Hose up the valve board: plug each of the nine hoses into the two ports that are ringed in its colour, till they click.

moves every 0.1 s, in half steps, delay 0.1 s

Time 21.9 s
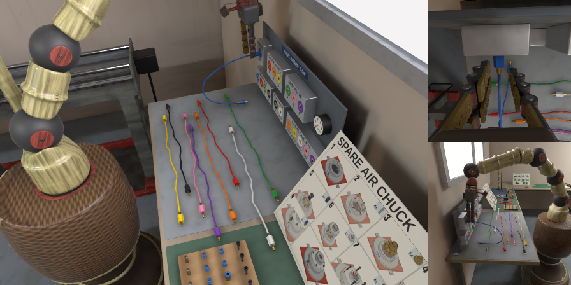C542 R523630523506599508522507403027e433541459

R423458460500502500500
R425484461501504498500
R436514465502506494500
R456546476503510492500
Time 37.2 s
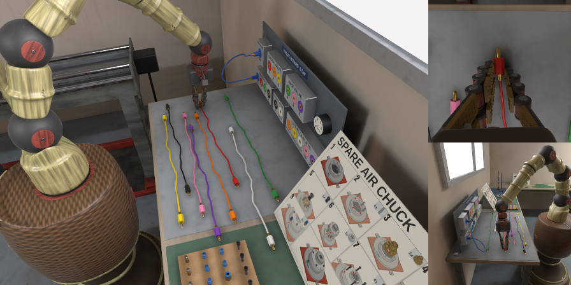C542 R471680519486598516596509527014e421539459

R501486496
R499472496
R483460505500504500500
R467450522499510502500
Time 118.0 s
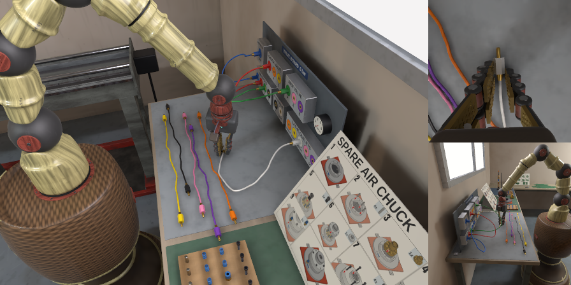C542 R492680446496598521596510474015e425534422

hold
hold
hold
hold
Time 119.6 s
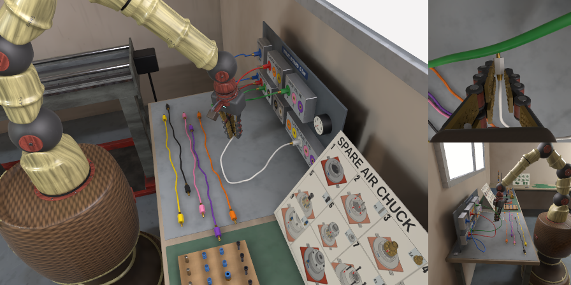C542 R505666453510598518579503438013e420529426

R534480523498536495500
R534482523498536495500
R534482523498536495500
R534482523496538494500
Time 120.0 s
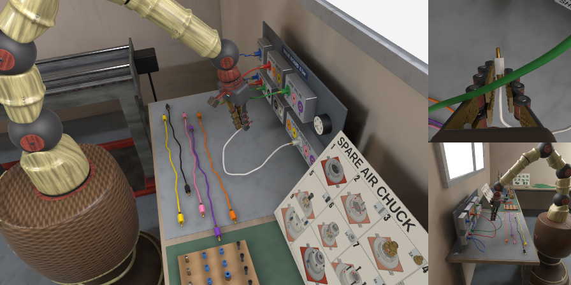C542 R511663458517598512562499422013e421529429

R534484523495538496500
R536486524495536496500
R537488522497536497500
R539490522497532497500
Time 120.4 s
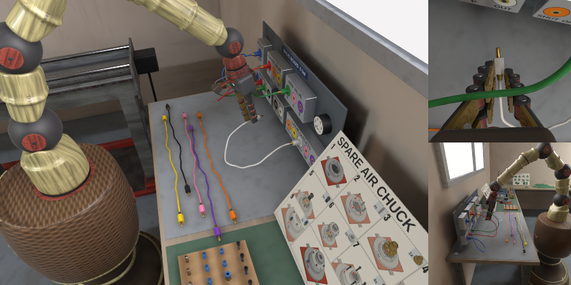C542 R520660464522597501535493407013e425531435

R539496520497526497500
R535504515498516499500
R525508507500508500500
R513504500
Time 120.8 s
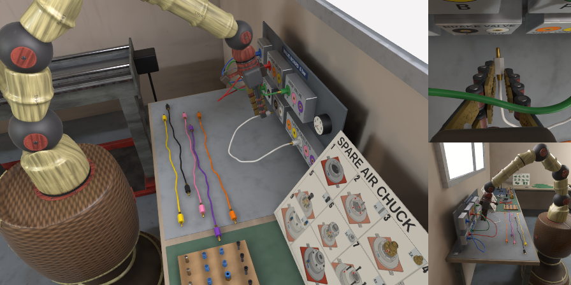C542 R528660468523597495520491402013e429535439

hold
hold
hold
hold
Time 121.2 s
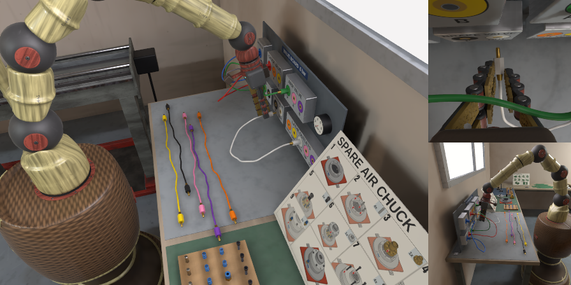C542 R529661468523597495518491402013e431536439

hold
hold
R499496496
hold
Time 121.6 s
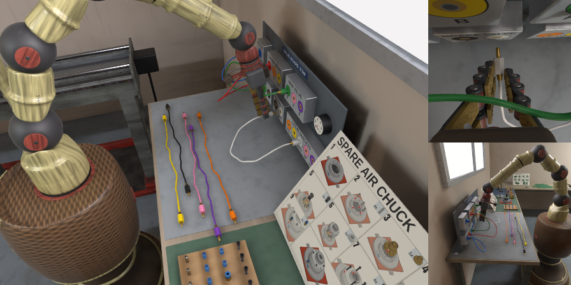C542 R529661468523597495518491402013e431536439

hold
hold
R506496502498502499500
R511496504494502500500
R514496503492502499500
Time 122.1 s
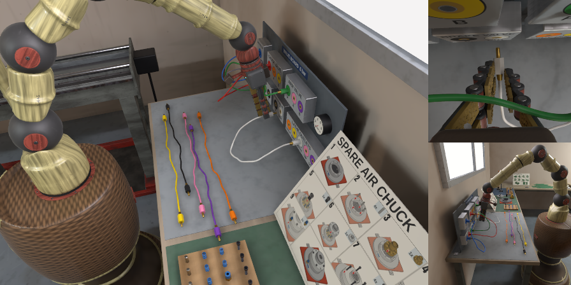C542 R530661468523597495518490402013e431537439

R512498502492500499500
R510496501494500498500
R508496501
R511496500501500498500
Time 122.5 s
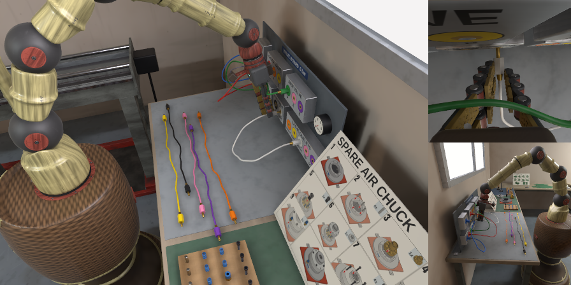C542 R533661469524596489517485403013e433539442

R516494502
R520492503503498497500
R526490505506498496500
R526488505508498494500
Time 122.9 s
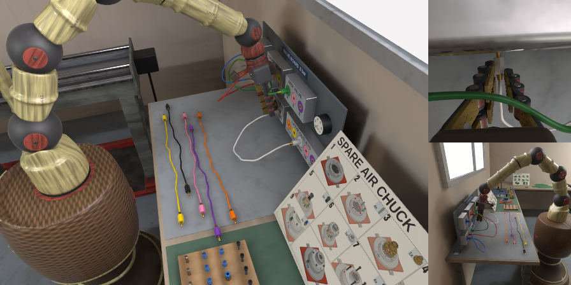C542 R535661470524596489517485403013e435540442

R530486506513498494500
R531486507515498493500
R532486505513498492500
R528488504513498492500
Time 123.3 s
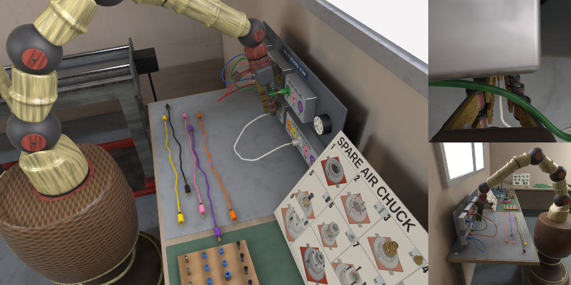C542 R537661470523597497518493402013e437540440

R524488504513500494500
R516492502510500497500
R507496498503500497500
R499500496501500498500
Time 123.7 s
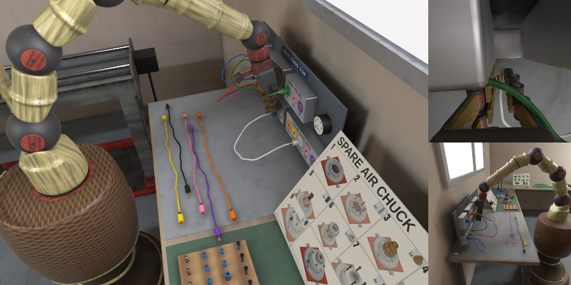C542 R537661470521598502518498402012e437540439

R495502496500500500500
hold
hold
R498500495
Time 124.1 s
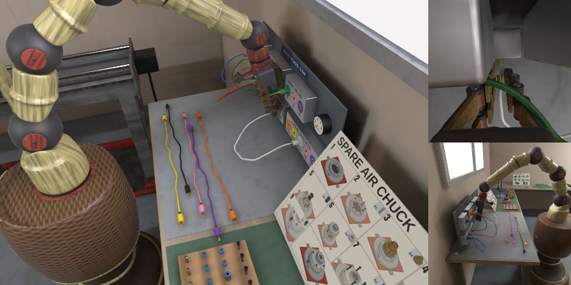C542 R537661470522598502518498402012e436539438

hold
hold
R499496497500500500500
hold
hold
hold
R497496497500500500514
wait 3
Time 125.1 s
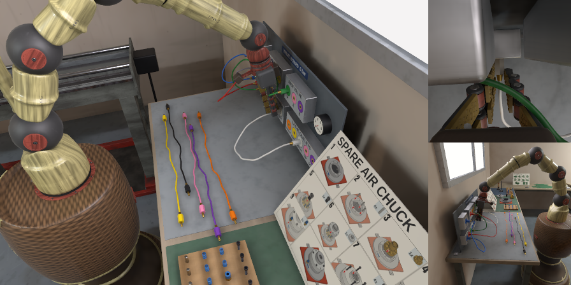C542 R537661470522597502518498402012e435539438

hold
hold
hold
hold
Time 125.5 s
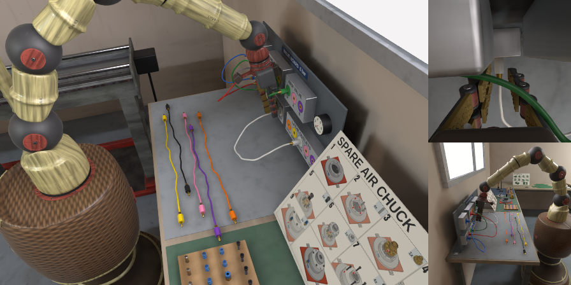C542 R536661469522597501518497402027e435539438

R497494497502500501500
R487486495
R470472494501498503500
R448454498501490503500
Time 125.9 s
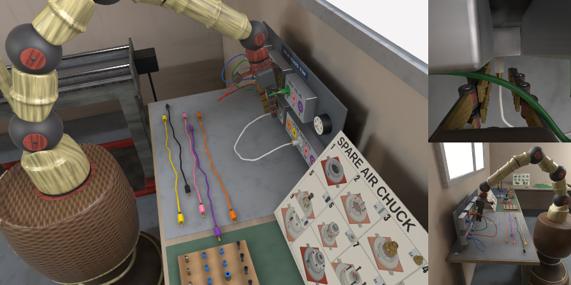C542 R536660469522598502518498402026e434538438

R430444505502480501500
R421444514502470501500
R418452522501464503500
R416462527501462503500
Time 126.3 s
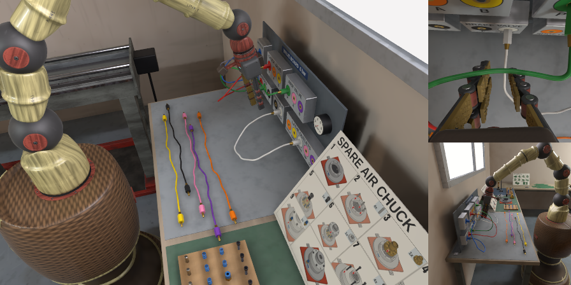C542 R520648471521598507534499406026e418527434

R415468531501462504500
R414470533501460504500
R414472537502460505500
R413476537503462503500
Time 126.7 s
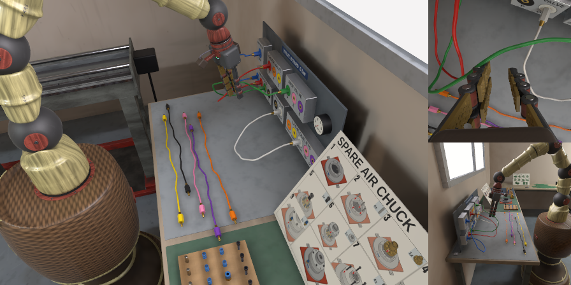C542 R504642477517598512557500418026e408522432

R412482539501460503500
R413488541501460504500
R414492544502460505500
R414498546502460505500
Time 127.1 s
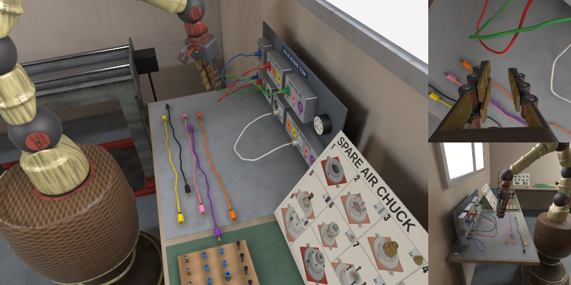C542 R486638485512598517578502437026e397518430

R414502546501462504500
R414510544501462504500
R416518544501460504500
R420528546501460504500
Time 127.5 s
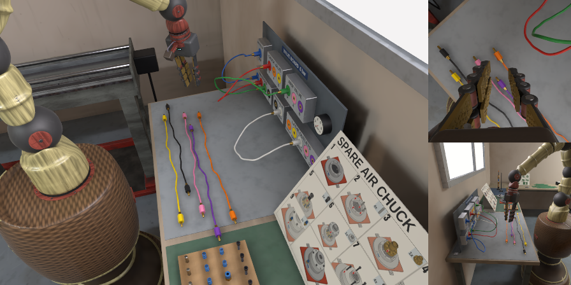C542 R467639495504598520592504462026e390517430

R424536545501460504500
R430546543501460504500
R435556540501460504500
R443566535501462504500
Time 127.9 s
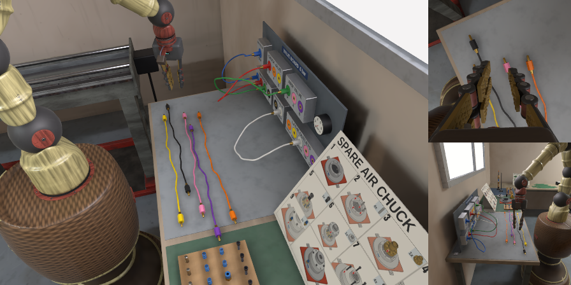C542 R451647505496598519599506490026e390518434

R453574530501464504500
R465578526501468503500
R474574520501476503500
R485554512502486501500
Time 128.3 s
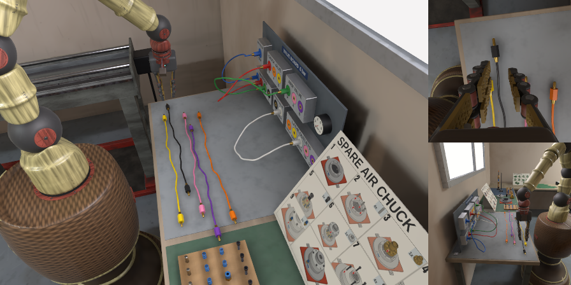C542 R441663512489598516598508517026e396524444

R492532504
R496512499
hold
hold
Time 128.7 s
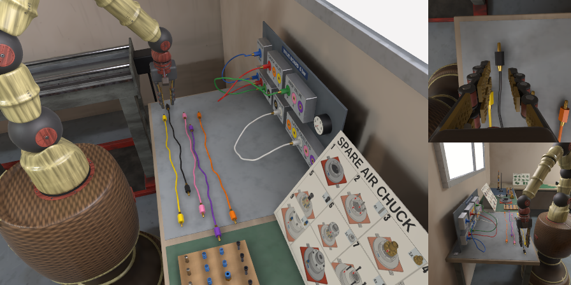C542 R439672514488598516597508523026e399527449

R499506502500500500495
R498518506
R495530507
R494532504502500501500
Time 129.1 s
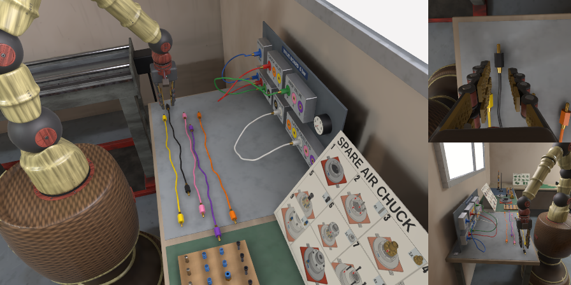C542 R439674515488598516597508523026e400528450

R495524502
R496514499
hold
R498500499500500500490
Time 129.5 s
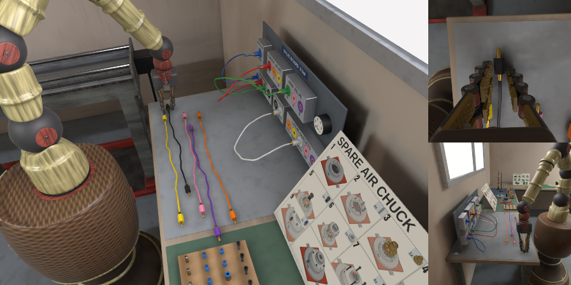C542 R438680516487598517597509523021e402531453

R498500499500500500490
R498500499500500500490
hold
hold
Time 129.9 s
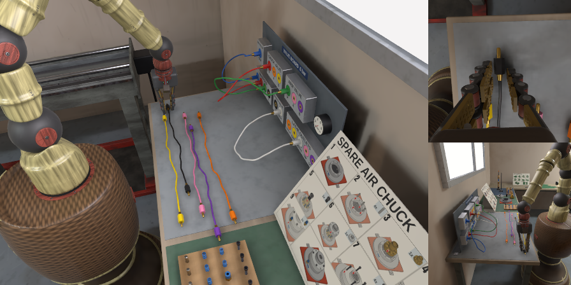C542 R438680516487598517597509523021e402531453

hold
hold
hold
hold
R503500499503500499484
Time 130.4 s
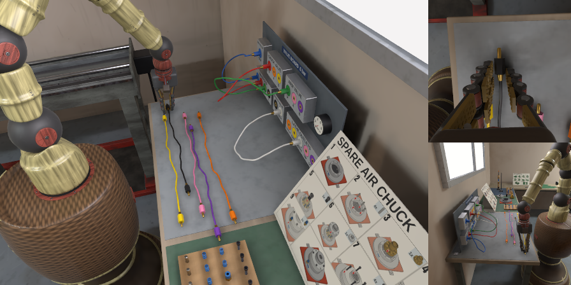C542 R437680516487598516597509523016e403531454

hold
hold
R501502498500500500500
hold
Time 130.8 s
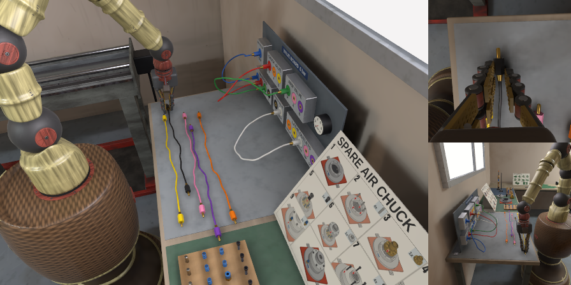C542 R438680516487598517597509523014e403531453

hold
hold
R501486496
R505470493501502498500
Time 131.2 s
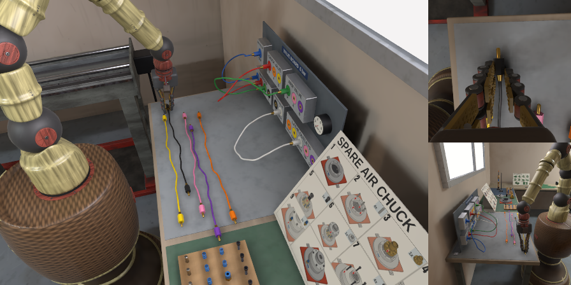C542 R438680516486598517597510523013e403531453

R507442486501508498500
R510420478500514500500
R518410474500524500500
R523412472501534498500
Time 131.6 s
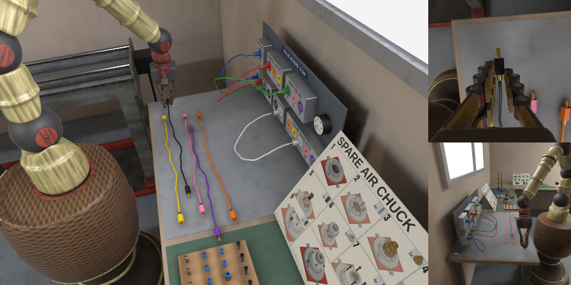C542 R440667513489598519599508515013e396524444

R530416468499538497500
R534420465499538497500
R539424461498536499500
R545430457501536498500
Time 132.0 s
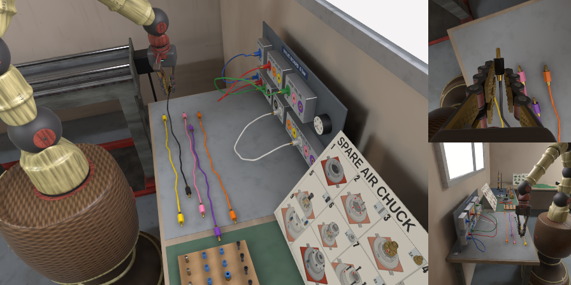C542 R447650506496598521599507487013e388518433

R553438453499538497500
R557444452499538497500
R564452451499538497500
R569460450499538497500
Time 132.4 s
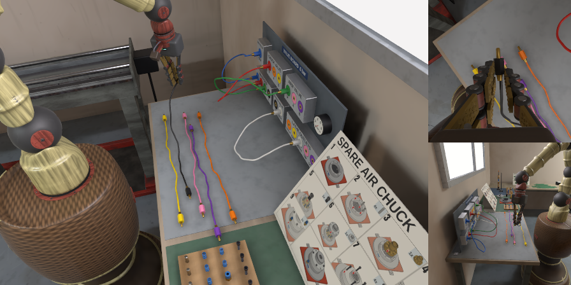C542 R459637497503598521592506460013e385515427

R571472449499538497500
R575482450499538497500
R580492454497536497500
R581502457497536497500
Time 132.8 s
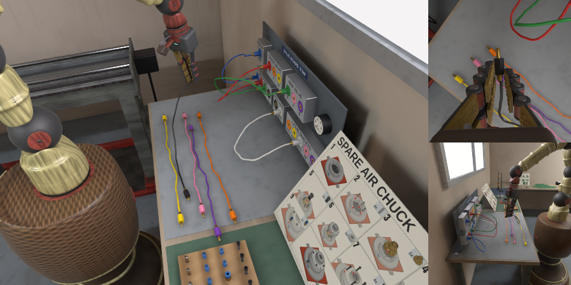C542 R473632488509598519579505439013e387515426

R582512461499538497500
R582520467499538496500
R582530472498538495500
R580536478497538497500
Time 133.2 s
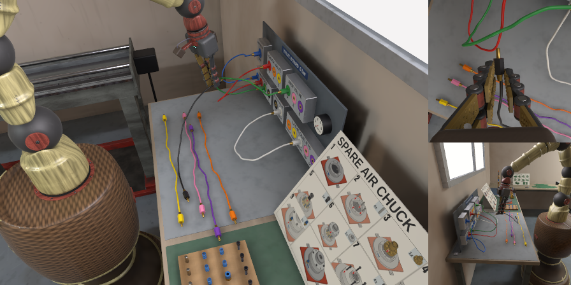C542 R491635480515598515559503419013e397518429

R577542485499538497500
R576548489499536497500
R576556495499534497500
R576562502499532497500
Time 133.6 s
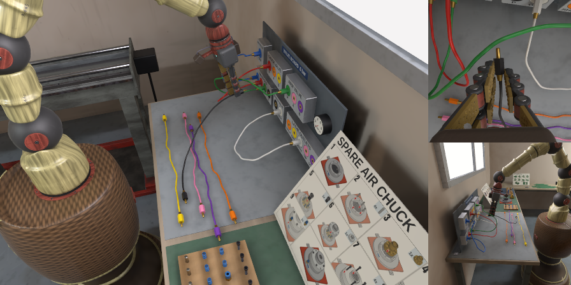C542 R510645477519598507531501405013e416526435

R570564506499520497500
R562560509499508496500
R544544507
R527526503
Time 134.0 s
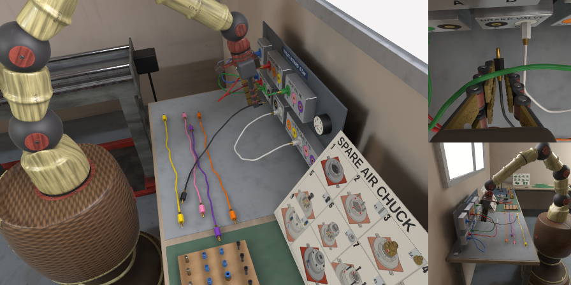C542 R524657478520598504519500402013e427533440

R512510502
hold
hold
hold
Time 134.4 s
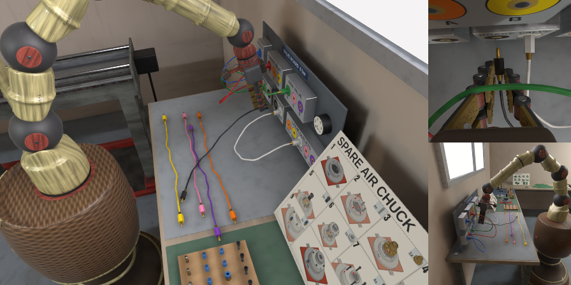C542 R527661479522598504519500402013e430536441

R499498497
R501496498
R506496500497502501500
R512494502493502502500
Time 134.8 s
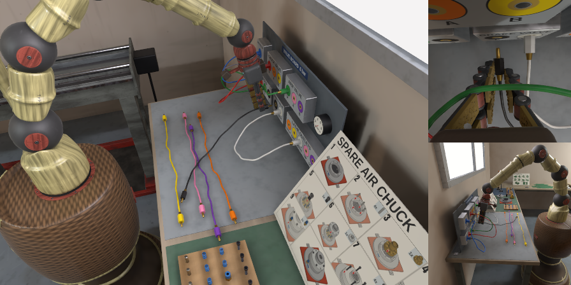C542 R528661479522598503518499402013e431537442

R512496502489502500500
R512496502490500499500
R509496503
R510496501
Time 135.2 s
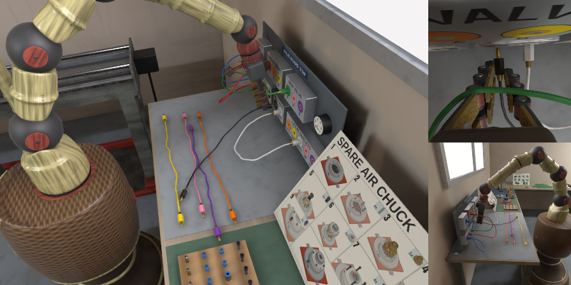C542 R531661480521598497518493402013e433539444

R513496500501500498500
R515494501
R518492502503500497500
R526488505505500493500
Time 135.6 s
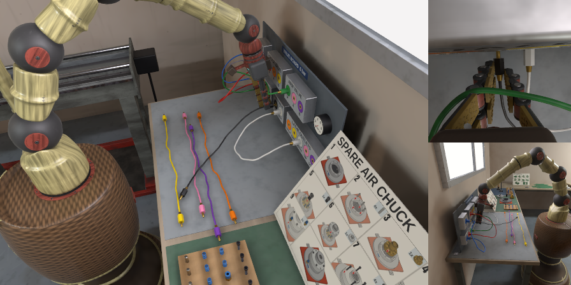C542 R532661480521598497518493402013e434540445

R526488505509500493500
R528486504513500494500
R530486504513498494500
R533486503513500492500
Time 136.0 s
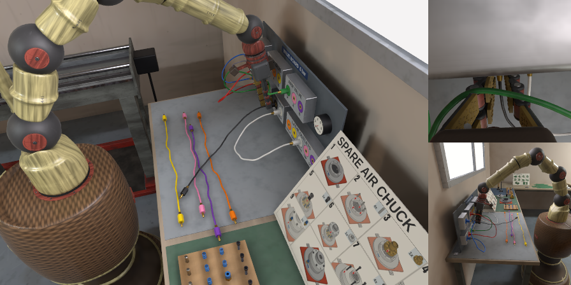C542 R534660481520598503518499402013e436541443

R530488504513500492500
R523488502513500494500
R513492500508500494500
R505496498503502497500
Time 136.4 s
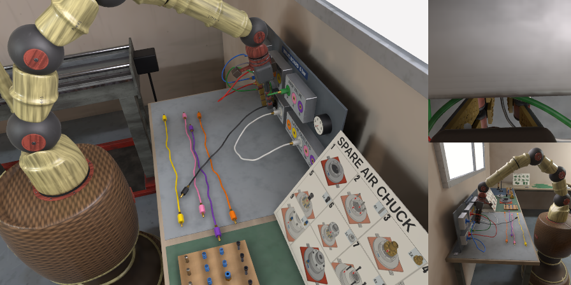C542 R535660481519598511518507402012e437541441

R497500497500502500500
R493502495499502502500
hold
R496500494
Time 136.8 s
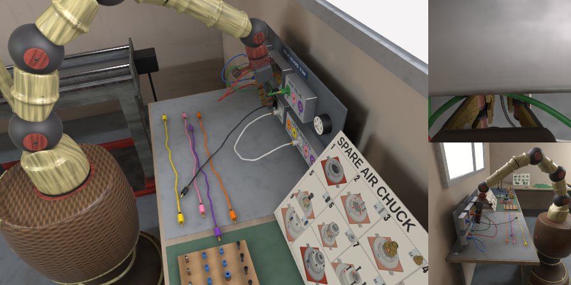C542 R535660481519598511518507402012e436540440

R496500494499500502500
hold
hold
R497496497500500500500
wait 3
R497496497500500500514
hold
